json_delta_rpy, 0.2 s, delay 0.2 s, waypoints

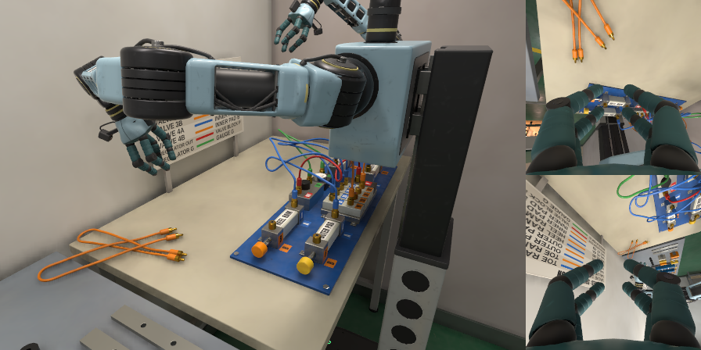R 398 -229 461, 32 56 -77, -87 50 0, 26, tips 19 -21 131, 19 21 131, -19 21 131, -19 -21 131. L 459 280 219, -30 -33 -90, 42 -89 19, 26, tips 18 21 131, 19 -21 131, -19 -21 131, -19 21 131. Base. Camera -110 765 495, 47 -78 -40, -86 -51 -2

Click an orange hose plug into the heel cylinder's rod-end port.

{"right": {"position": {"x": -0.4, "y": -0.2, "z": 0.0}, "grip": 0.24, "index": {"index_x": 0.0, "index_y": -0.2, "index_z": -0.1}, "middle": {"middle_x": 0.0, "middle_y": -0.8, "middle_z": -0.1}, "ring": {"ring_x": 0.0, "ring_y": -0.1, "ring_z": 0.0}}, "left": {"position": {"x": 6.1, "y": 11.2, "z": -84.5}, "rotation": {"roll": -4.7, "pitch": 23.5, "yaw": 27.8}, "middle": {"middle_x": 0.0, "middle_y": -0.4, "middle_z": -0.1}, "ring": {"ring_x": 0.0, "ring_y": 0.5, "ring_z": -0.3}}, "base": {"forward": 0.0, "left": -0.1, "turn_left": 0.0}}
